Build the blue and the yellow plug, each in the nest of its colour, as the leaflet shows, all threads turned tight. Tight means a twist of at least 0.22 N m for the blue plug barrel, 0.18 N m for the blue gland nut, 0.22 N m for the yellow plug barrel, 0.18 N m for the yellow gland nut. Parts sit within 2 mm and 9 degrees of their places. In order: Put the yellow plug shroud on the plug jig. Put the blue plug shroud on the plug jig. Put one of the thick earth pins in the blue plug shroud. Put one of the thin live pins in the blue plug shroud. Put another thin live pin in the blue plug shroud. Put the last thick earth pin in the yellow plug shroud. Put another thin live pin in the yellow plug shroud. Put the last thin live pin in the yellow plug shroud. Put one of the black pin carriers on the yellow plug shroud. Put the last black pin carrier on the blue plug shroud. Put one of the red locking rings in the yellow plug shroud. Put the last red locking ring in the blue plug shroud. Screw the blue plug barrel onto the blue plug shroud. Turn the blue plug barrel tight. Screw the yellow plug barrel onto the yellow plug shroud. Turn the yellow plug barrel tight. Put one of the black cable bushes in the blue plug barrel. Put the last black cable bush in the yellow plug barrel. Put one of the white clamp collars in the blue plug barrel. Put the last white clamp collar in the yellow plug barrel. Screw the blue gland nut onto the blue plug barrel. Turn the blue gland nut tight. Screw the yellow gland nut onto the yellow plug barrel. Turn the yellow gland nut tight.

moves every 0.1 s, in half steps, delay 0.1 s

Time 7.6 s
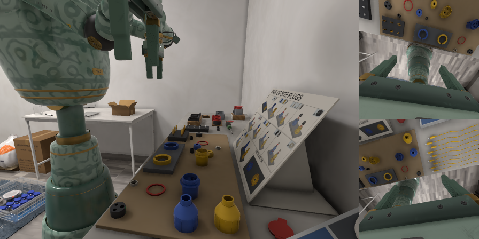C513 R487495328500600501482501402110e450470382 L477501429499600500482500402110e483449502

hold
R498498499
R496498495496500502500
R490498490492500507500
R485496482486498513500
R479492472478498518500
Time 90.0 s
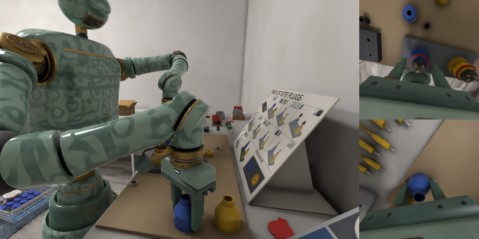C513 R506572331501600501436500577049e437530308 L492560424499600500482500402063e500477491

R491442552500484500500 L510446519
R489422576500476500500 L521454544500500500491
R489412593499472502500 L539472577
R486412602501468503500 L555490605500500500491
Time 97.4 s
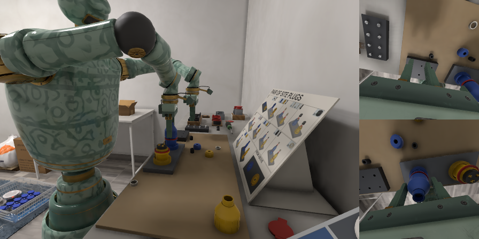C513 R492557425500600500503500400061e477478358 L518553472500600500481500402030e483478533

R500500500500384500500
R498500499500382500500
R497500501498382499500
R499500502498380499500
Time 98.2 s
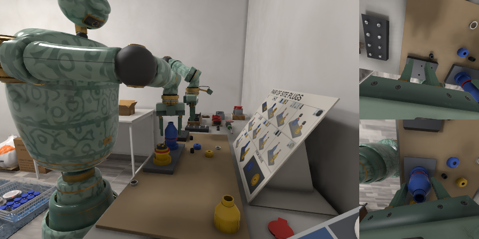C513 R492557425500600500597500522061e478495354 L518553472500600500481500402030e483478533

R500500500500382500500
R500500500500384500500
R497500501498382499500
R497500501498380499500e492540507
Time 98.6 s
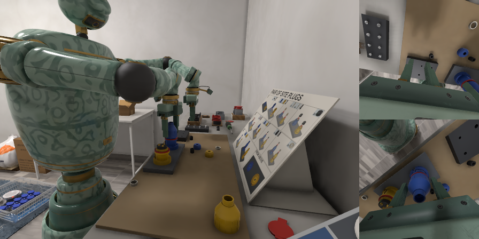C513 R493557425500600501545500589061e477503354 L518553472500600500481500402030e483479533

R499500502500382500500
R500500500500382500500
R498500499500382500500
R498500499500388500460e490536510
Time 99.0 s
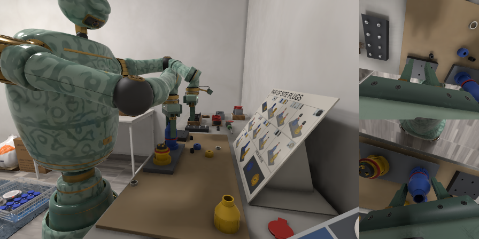C513 R493557425500600500459500591061e475511355 L518553472500600500481500402030e483479533

R499500502500430500460
R499498502500476500460
R498498499500496500490
R498498499500508500490
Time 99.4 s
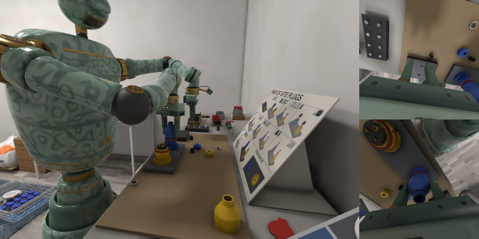C513 R492557425500600501418500557049e473516356 L518553472500600500481500402030e483479533

R498500499500550500490
R500500500500594500500
R500500500500616500500e508468493
R500500500498618499500
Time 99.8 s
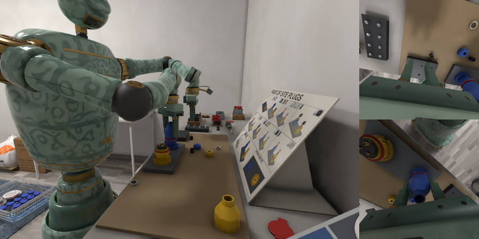C513 R492557425500600501444499583049e475513355 L518553472500600500481500402030e483479533

R500500500498618499500
R500500500501618498500
R501500498501618498500e506470494
R501500498500618500500
